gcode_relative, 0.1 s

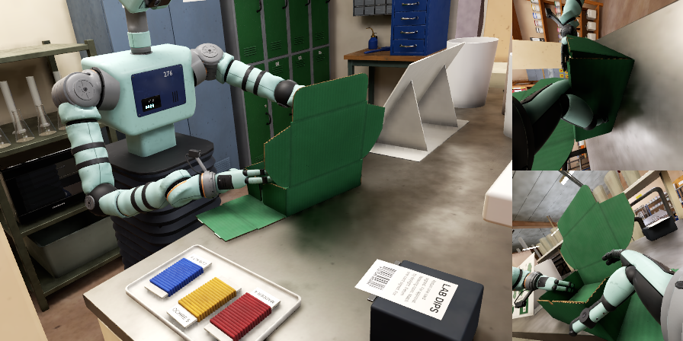R 557 -58 74, 17 98 -12, 97 -14 21, 81, tips 12 -24 95, 18 102 96, 3 103 97. L 655 135 30, 61 -20 -77, 24 97 -6, 3, tips 11 -29 104, 16 -44 103, 4 -45 103. Base. Camera 1175 -693 456, -65 65 -39, 73 68 -9

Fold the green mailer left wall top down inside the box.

T2 G91 G1 X0.5 Y0.1 Z-2.9 A0.0 B0.0 C0.0 S0.6
